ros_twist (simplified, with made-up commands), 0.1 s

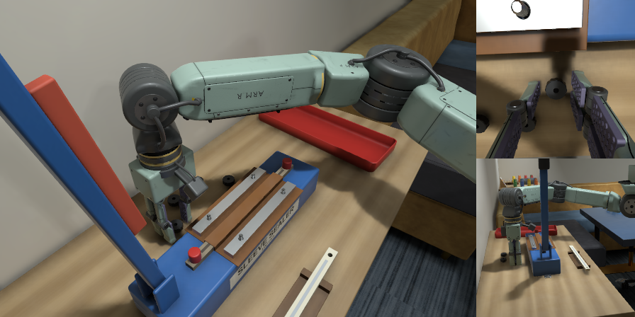R 743 264 24, 0 0 -100, -13 99 0, 37. Base. Camera 394 417 461, 58 -51 -63, -67 -74 -2

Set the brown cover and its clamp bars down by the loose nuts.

twist: {linear: {x: 0.000, y: -0.001, z: 0.061}, angular: {x: 0.01, y: 0.04, z: -0.69}}
gripper: {position: 0.037}
cmd_vel: {linear: {x: 0.000, y: 0.000}, angular: {z: 0.00}}
